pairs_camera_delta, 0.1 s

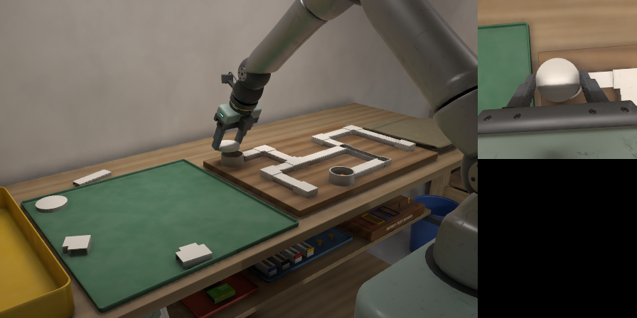R -30 -46 1182, -30 70 65, 77 -23 59, 67. Camera 477, 1 -93 -37

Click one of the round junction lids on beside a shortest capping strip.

position x=+12 y=+1 z=+7 rotation rx=-0.1 ry=+0.5 rz=+0.2 grip=-8
